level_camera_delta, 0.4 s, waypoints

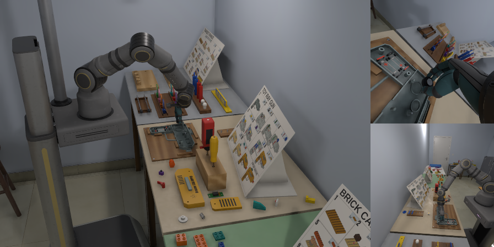R -34 841 1648, 0 100 0, -19 0 98, 24, tips 13 21 104, 20 57 105, 6 57 105. Base. Camera 901, 0 46 89, 100 1 0

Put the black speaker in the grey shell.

R499500498500500500485t501510498i499495499m500495498 B500500500
